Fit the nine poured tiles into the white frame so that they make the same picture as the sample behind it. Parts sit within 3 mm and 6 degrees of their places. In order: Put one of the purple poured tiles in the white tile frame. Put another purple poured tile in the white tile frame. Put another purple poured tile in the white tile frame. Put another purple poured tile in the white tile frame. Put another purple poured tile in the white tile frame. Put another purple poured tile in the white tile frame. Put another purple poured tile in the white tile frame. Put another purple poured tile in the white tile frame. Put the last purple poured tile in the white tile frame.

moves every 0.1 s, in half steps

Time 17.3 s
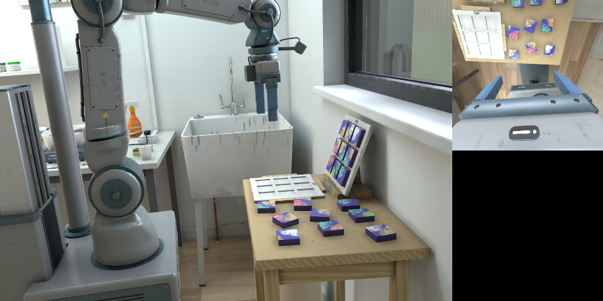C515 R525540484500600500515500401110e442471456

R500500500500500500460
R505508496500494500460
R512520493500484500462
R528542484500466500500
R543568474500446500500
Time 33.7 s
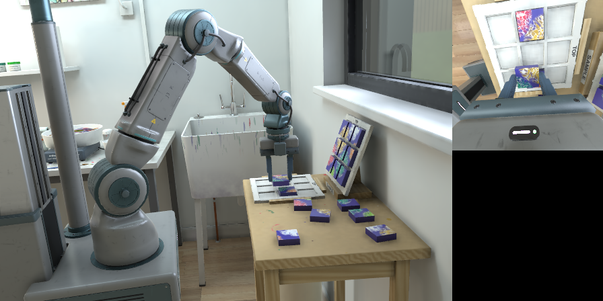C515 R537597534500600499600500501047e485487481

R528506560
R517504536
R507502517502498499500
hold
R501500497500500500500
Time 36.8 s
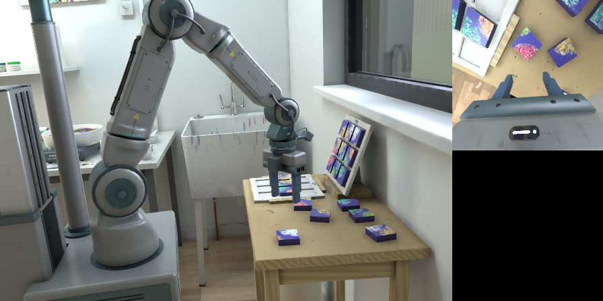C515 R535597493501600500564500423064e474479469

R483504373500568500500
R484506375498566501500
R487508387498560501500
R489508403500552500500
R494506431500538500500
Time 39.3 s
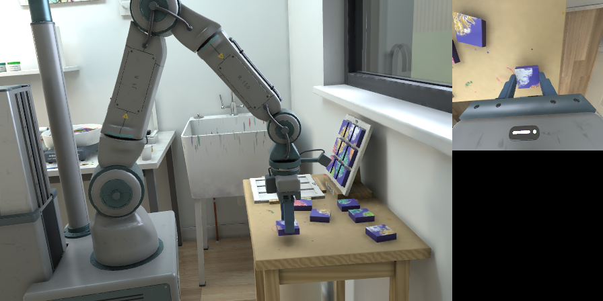C515 R531599459500600500501500400047e471476460

R526476569
R535484598
R541492617500498500500
R543496623
R545498626
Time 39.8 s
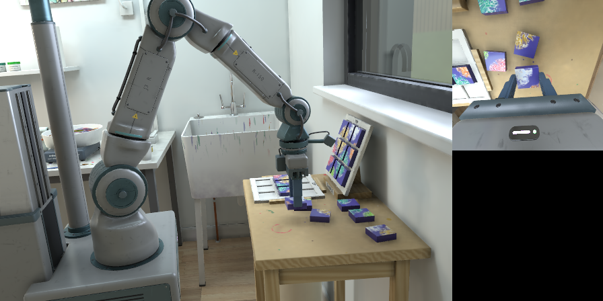C515 R541596487500600499502499400047e475479469

R545500626e537530560
R545504626502498499500e539534564
R543506623
R540508609
R534508594
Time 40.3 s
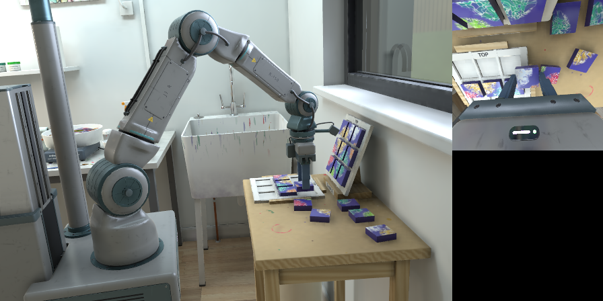C515 R551597516500600499503499400047e485489485

R523506568
R515506542
R507502517
hold
R500498500
hold
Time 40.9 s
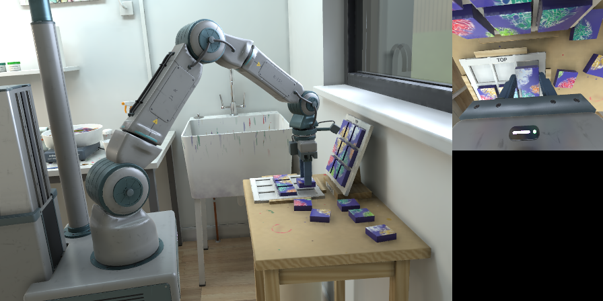C515 R555598527501600500503500400047e488493490

R502502499
R502508495
R501516493501502502500
R502522495
R501522497
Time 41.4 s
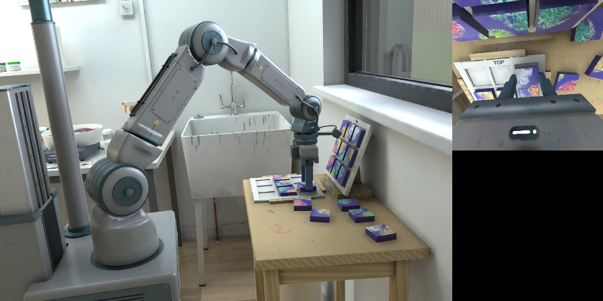C515 R555602526500600500502500400047e490494491

R500516500
R500510500
R500506500
R499504498498500501510
hold
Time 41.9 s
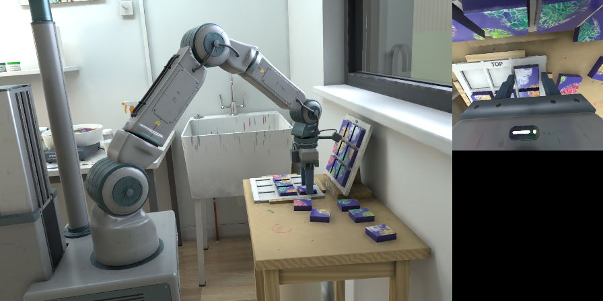C515 R555604526500600499502499400057e491495491

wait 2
R500498500
R500484500
R501470497
R507470486501500497500
R514480471500500496503
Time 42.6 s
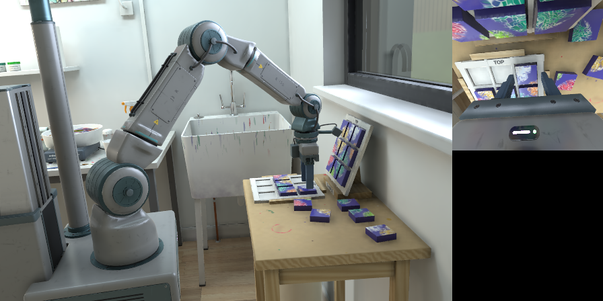C515 R556599525500600500502500400057e489494490

R522488443500498494500
R530492419500496494500
R532494403501496491500
R534498398501496491500
R541502397500494489500
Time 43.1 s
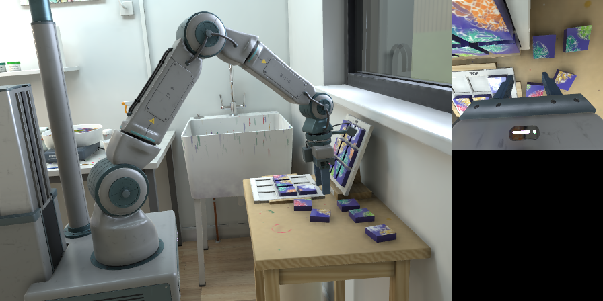C515 R563597504507600500505500400060e490490480

R549506398500494489500
R556508408501496491500
R559508422501498491500
R549508446500498494500
R534504467
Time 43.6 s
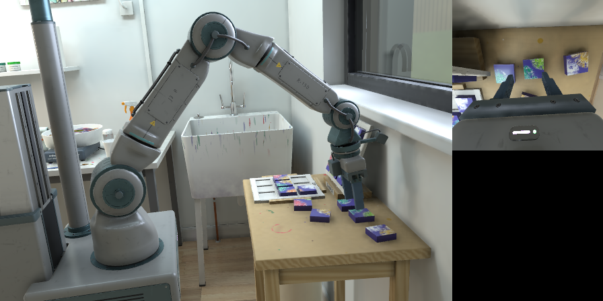C515 R578599482515599501508500400060e496492470

R516502485
hold
hold
hold
R501510497
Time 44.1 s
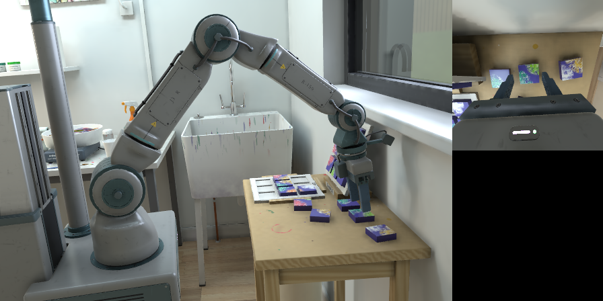C515 R580599480515599501508500400060e498493470

R502520495499498498500
R502526495
R499524498
R500516500
R500508500500500500482
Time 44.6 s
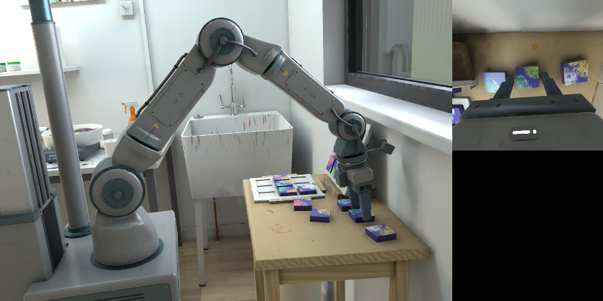C515 R580605479516599501509499400059e500495470

hold
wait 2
R500496500
R500482500
R499466503
R492462507500490500500
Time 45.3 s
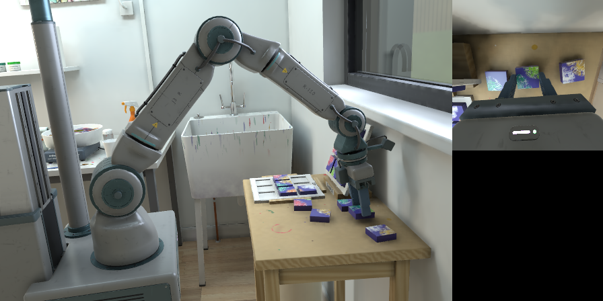C515 R580601479516599501509499400047e498493470

R487468516500478500500
R477476529501460502500
R465484542501444502500
R459490549500432500500
R456494552500428500500
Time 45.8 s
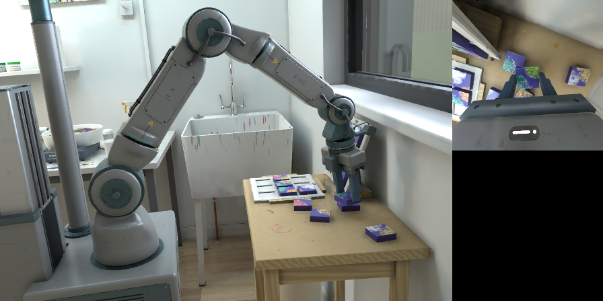C515 R573596488514599507548500412047e493489466

R456498552500426500500
R454500553500426500500
R454500553500426500500
R454500553500426500500
R454500553501426502500
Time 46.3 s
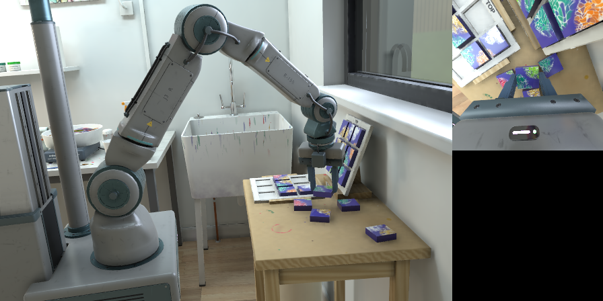C515 R560595502506599514593499463047e491487463

R454500551499428503500
R454500551500428500500
R454500551500426500500
R453500549500426500500
R456500550500426500500
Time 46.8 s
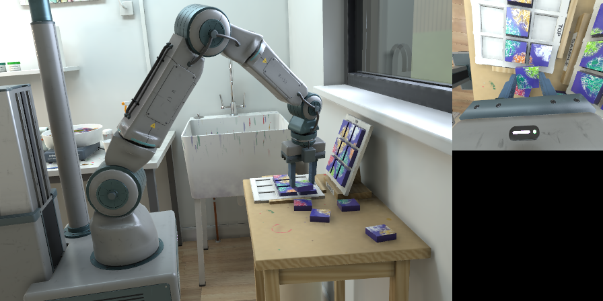C515 R548595515495599514595500530047e492488463

R455500548500426500500
R455500548501426502500
R455500548501428502500
R455502548500428500500
R455504548500426500500e509512527
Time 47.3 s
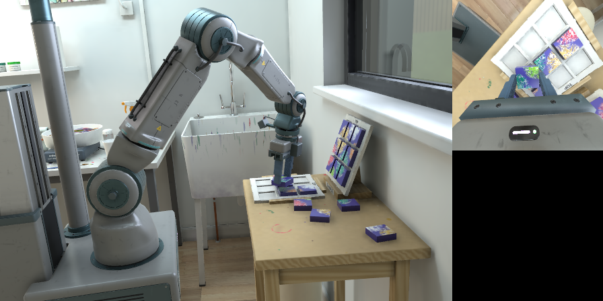C515 R537596527487599509560500580047e495490466

R455506548500428500500e509514529
R460508544500434500500
R467508537500444500500
R476506527500460500500
R484504515500476500500
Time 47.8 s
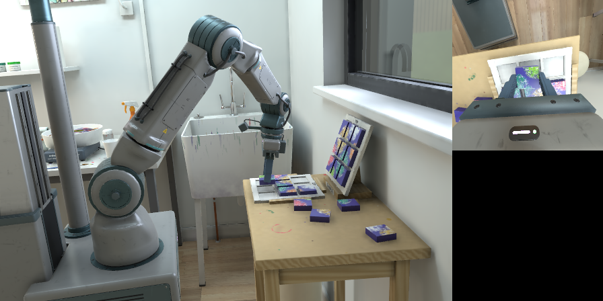C515 R526597538484599500504500600047e498494473

R494502507
R499502503500498500500
hold
hold
R500508500
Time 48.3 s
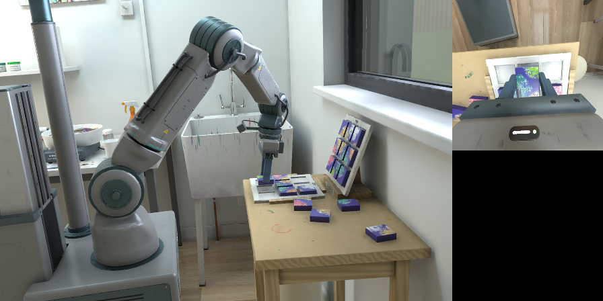C515 R525598540485599499497501600047e498494473

R499518503
R500522504
R499520503
R500516500
R500512500
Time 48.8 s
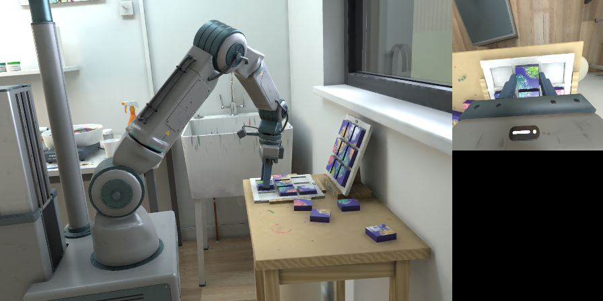C515 R525603540485599499497501600047e500497475

R500506500
R499502498500498500510
hold
R500502500500500500500
R500500500
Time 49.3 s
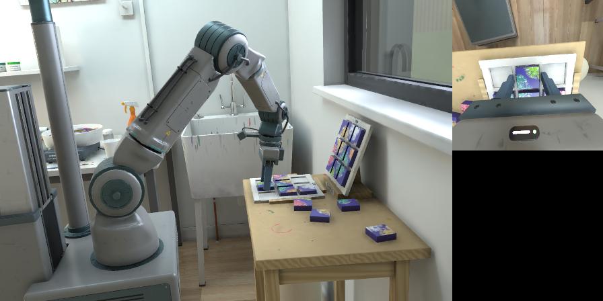C515 R525604540485599499497500600057e501497475

R500496500
R500482500
R501470497
R507472486500502500500
R516480470501506497507
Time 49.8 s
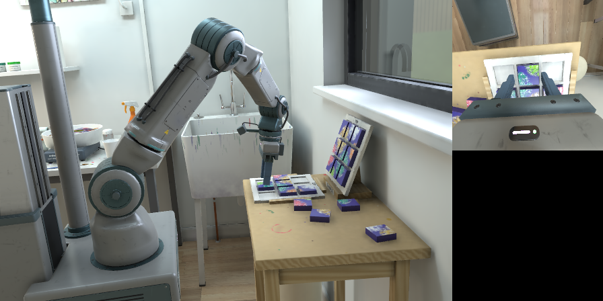C515 R525599539485599499497500600057e499495473

R529486443500510496500
R541490419500514494500
R550494404499516492500
R552498399499516492500
R553500397499518492500
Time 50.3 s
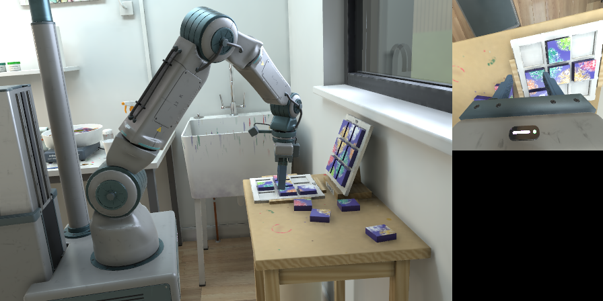C515 R536597519491600501510500600064e495489462

R555502396499518492500
R553504397497518493500
R552506399497516493500
R547508408499516492500
R541510421498514494500
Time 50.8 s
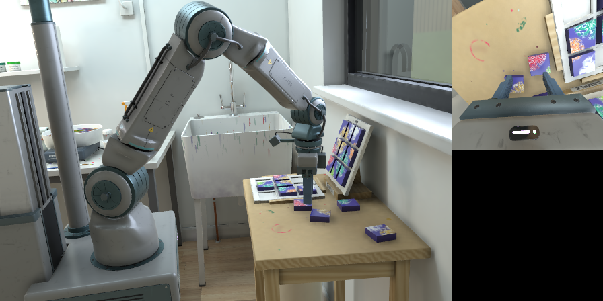C515 R550598494497600501524500597064e493488451

R530508445499510496500
R519506467499506496500
R508502484
hold
hold
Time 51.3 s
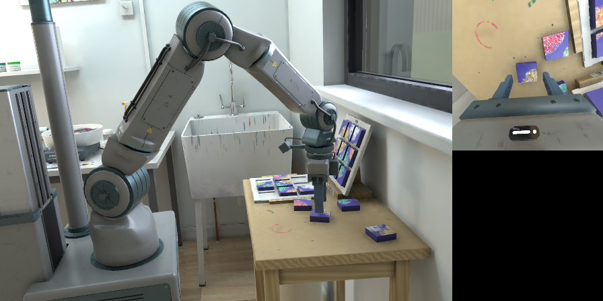C515 R555600483500600500531500595064e494489448

hold
R497510499
R497520499500498500500
R497524499
R497522499
R497516499
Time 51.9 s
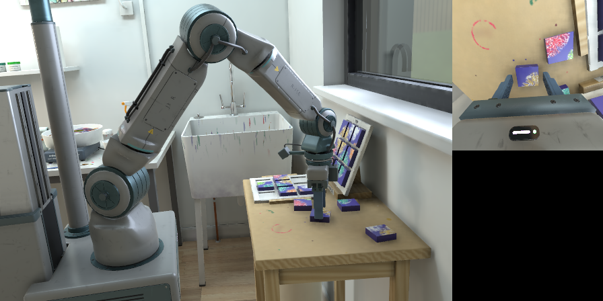C515 R555604483500600500530500596064e496490448

R500508500500500500478
hold
hold
hold
R500498500
R500482500
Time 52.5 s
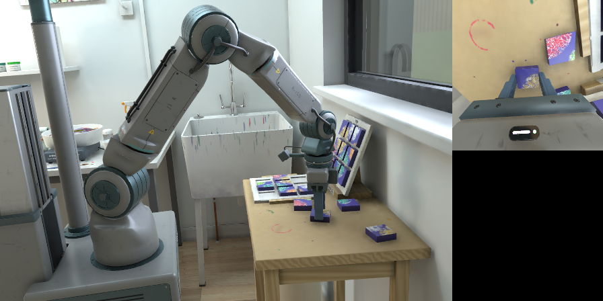C515 R555605483500600500530500596047e496490448

R501466502500502500500
R499462509500510500500
R499468520500520500500
R500476537500540500500
R499484552500558500500
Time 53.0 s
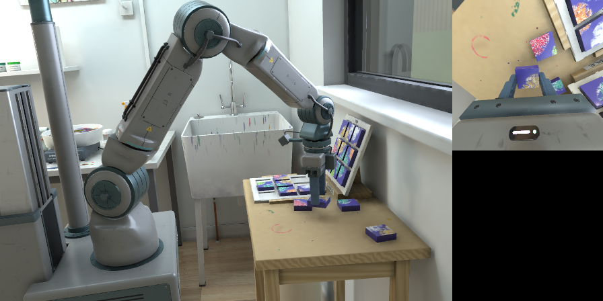C515 R555597489500600500550500586047e492487451

R499492563500568500500
R500494565500570500500
R498498565500572500500
R499500567502574499500
R499500567502574499500
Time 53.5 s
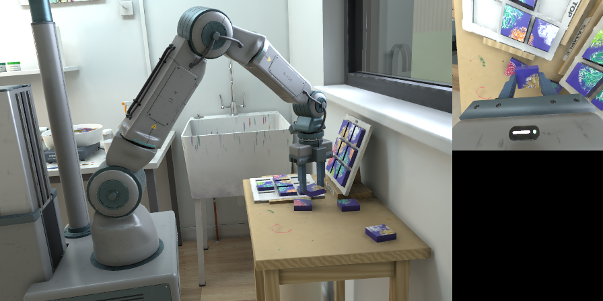C515 R554596507500600500593500537047e493489464

R501500566500574500500
R499500567500574500500
R498500565500574500500
R498500565502574499500
R501500566502574499500
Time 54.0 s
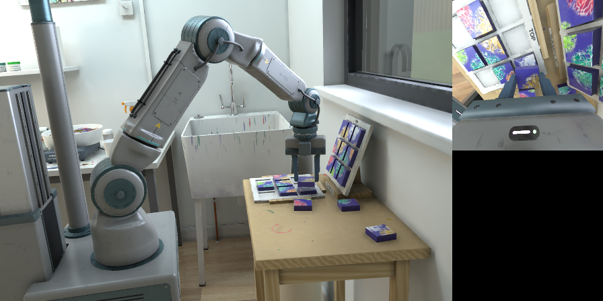C515 R554596524500600500595500470047e494492477

R499500567500574500500
R498500565500574500500
R498500565502574499500
R500500565502574499500
R499502567500574500500
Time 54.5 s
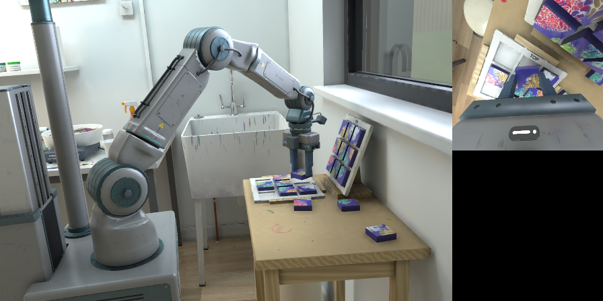C515 R554596542500600500555500416047e493497491

R499506567500574500500
R501508560500568500500
R499508550502556499500
R499508535502540499500
R500504522500526500500
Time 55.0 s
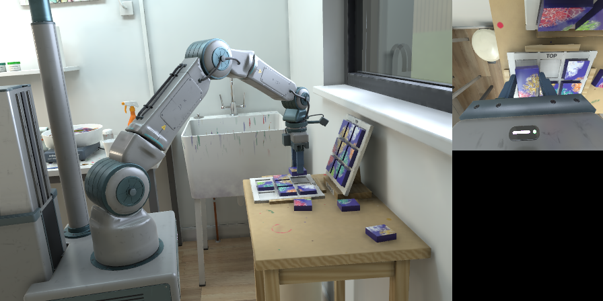C515 R553598555500600500507500400047e492503502

R502502510500512500500
R499500503
hold
hold
R504510499
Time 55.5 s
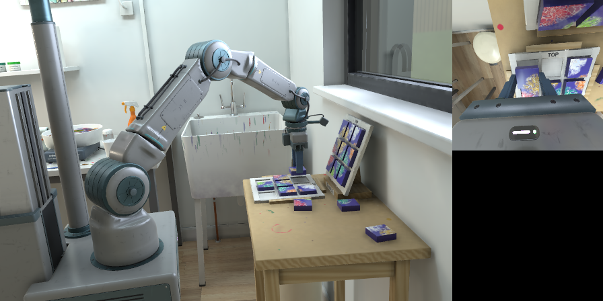C515 R553598556500600500504500400047e492504503

R507518495
R507522495
R504520499
R500516500
R500512500
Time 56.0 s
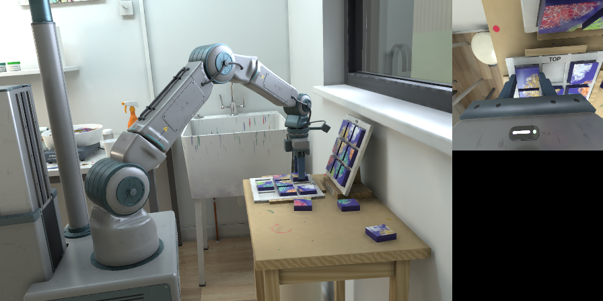C515 R555603555500600500504500400047e494506504

hold
R500504500500500500510
hold
hold
hold
R500496500
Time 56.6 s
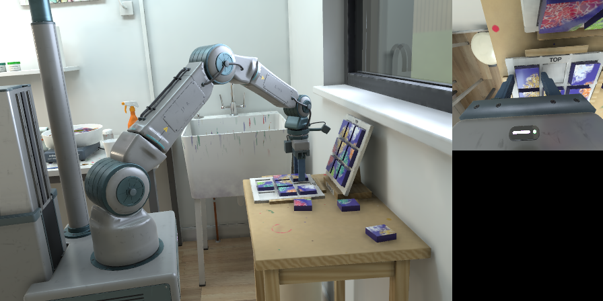C515 R555604555500600500504500400057e494507504

R500482500
R497470499
R489470489
R481480480500500500527
R470488463
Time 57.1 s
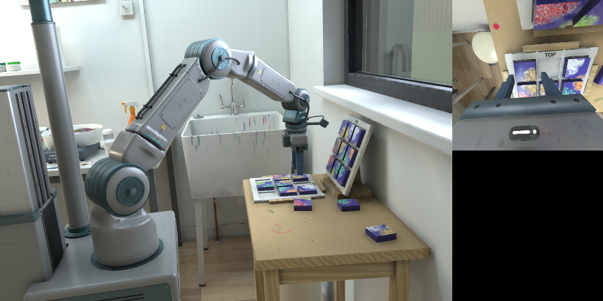C515 R553599553500600500504500400059e491503502

R461490447
R463492435
R472496431500498500500
R488500432499478498500
R498500432499456498500
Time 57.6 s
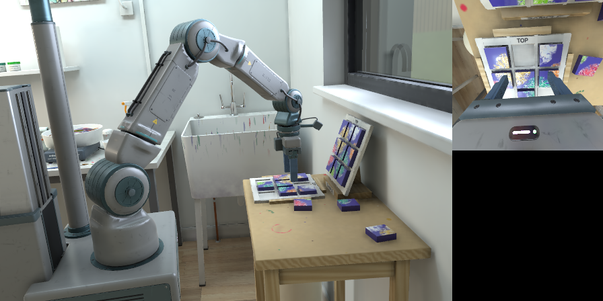C515 R545597539501600500506500400084e485492492

R509500432500440496500
R519500434501432493500
R529500434503428492500
R538500433504428494500
R548500433505428496500
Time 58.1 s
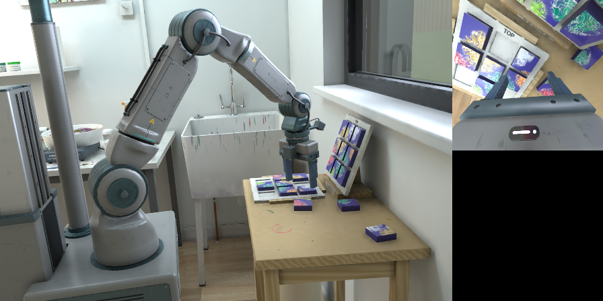C515 R551597519505600505566500425084e487488478

R554500435505426496500
R560504435505426496500
R563506436506428498500
R560508441506434498500
R554508448506444498500
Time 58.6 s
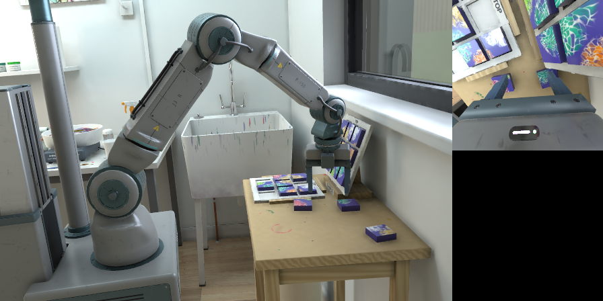C515 R565598504503599512597501475084e499493462

R540506465506460498500
R524506479504476499500
R511504491502488499500
hold
hold
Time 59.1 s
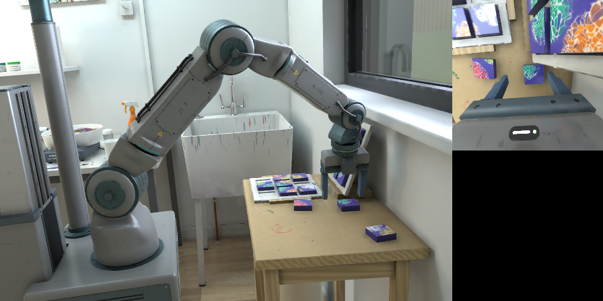C515 R573600497500599516600500502084e504497456

hold
hold
R500510500
R502520499498500501500
R502526499
R500524500
